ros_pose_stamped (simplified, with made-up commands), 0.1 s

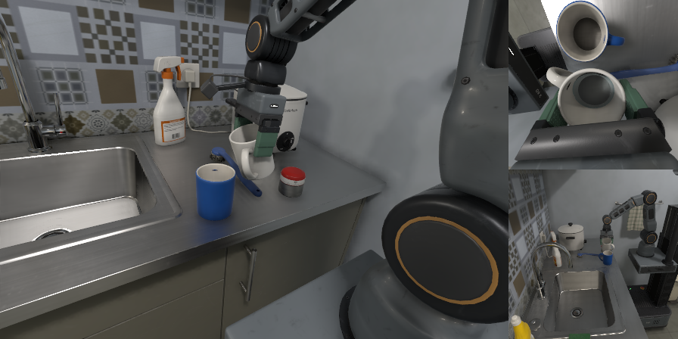R 421 23 970, 0 10 -100, 100 -3 -1, 78. Camera 20 289 1155, 73 -51 -46, -53 -84 10
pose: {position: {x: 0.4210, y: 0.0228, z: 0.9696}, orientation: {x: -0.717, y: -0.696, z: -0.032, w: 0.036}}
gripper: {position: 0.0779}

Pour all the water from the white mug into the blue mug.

pose: {position: {x: 0.4216, y: 0.0246, z: 0.9715}, orientation: {x: -0.711, y: -0.702, z: -0.017, w: 0.023}}
gripper: {position: 0.0681}
